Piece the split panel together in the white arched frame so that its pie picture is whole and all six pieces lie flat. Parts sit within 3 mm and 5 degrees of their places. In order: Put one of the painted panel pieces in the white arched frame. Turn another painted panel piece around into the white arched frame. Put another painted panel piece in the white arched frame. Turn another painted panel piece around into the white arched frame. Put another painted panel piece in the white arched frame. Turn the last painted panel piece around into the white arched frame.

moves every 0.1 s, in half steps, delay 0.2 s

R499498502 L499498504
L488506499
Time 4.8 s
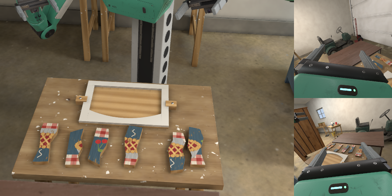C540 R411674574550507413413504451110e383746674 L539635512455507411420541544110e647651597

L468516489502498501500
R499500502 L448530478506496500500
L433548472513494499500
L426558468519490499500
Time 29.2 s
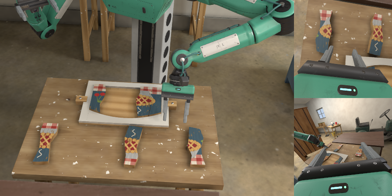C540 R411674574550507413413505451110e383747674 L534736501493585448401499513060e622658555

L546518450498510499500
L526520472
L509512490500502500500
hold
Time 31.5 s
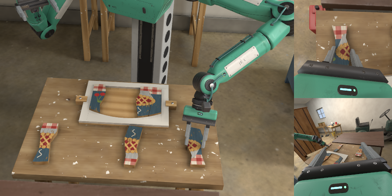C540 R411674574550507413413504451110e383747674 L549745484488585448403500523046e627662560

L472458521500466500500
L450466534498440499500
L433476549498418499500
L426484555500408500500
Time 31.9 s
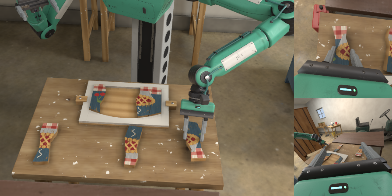C540 R412674574550507413413504451110e383747674 L545737487498585447400499504046e621660555

L422488560500406500500
L421490564500404500500e360502420
Re502500501 L423490565500402500500e360504434
L423492565501404498500e373506450
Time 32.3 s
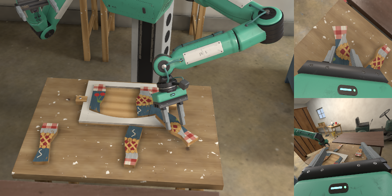C540 R411674574550507413413505451110e383747674 L528734499532585458421499438046e594659536

Re503498503 L420494568500406500500e373486463
L420498570500404500500e382468475
L418496567500404500500e405486485
L416494567499404502500e426508491
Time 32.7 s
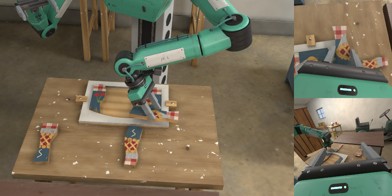C540 R411674574550507413413505451110e383747674 L511733514553584490483500402046e567656528

L418500567499404502500e448522495
L417502565499404502500e464526497
L415504564499404502500e476526498
L418508561499410502500
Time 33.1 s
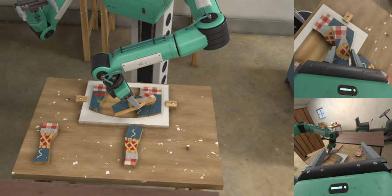C540 R411674574550507413413505451110e383747674 L493733529546584529554499416046e554659526

L426512555499418502500
Re502500499 L447520538499442502500e506536500
L472524520499468504500
L489518510499486504500
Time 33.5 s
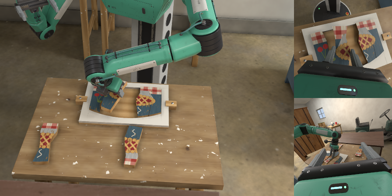C540 R411674574550507413413505451110e383747674 L475735541521584550593499464046e553666526

L499506504499496502500
hold
hold
hold
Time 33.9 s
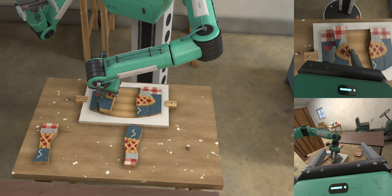C540 R411674574550507413413505451110e383747674 L473738543514584552596500474046e554668526

hold
L502498499
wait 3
L504502501
L504506501
L502512501
